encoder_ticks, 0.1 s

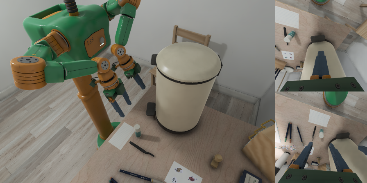R joints 113 48 -125 130 -108 63 -101, 353 -152 230, 28 3 -96, -10 100 0, 59. L joints 121 -13 -133 109 -93 53 -45, 351 17 210, 39 15 -91, -29 96 3, 0. Torso joints 945. Camera 626 -459 757, -38 58 -73, 88 48 -7
3331,2595,621,3527,822,2760,901,59,3421,1896,535,3291,987,2648,1533,0,945

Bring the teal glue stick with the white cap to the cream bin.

3187,2582,623,3478,660,2731,943,59,3241,1869,505,3185,837,2722,1604,0,944
